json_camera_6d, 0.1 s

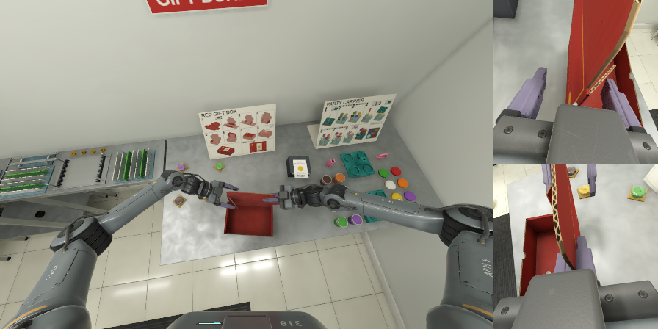R 88 153 739, -85 16 51, 7 -91 40, 7. L -63 157 777, 83 35 43, -16 90 -41, 75. Base. Head 0 66. Camera 1807, 0 -41 -91
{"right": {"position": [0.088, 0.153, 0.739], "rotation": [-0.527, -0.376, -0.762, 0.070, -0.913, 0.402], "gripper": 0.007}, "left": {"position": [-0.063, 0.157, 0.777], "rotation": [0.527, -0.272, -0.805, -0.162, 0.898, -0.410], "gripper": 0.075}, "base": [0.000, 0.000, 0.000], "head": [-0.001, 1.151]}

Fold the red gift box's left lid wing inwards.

{"right": {"position": [0.087, 0.153, 0.739], "rotation": [-0.527, -0.376, -0.762, 0.072, -0.913, 0.401], "gripper": 0.000}, "left": {"position": [-0.054, 0.154, 0.779], "rotation": [0.526, -0.273, -0.806, -0.160, 0.899, -0.409], "gripper": 0.035}, "base": [0.000, 0.000, 0.000], "head": [-0.002, 1.151]}
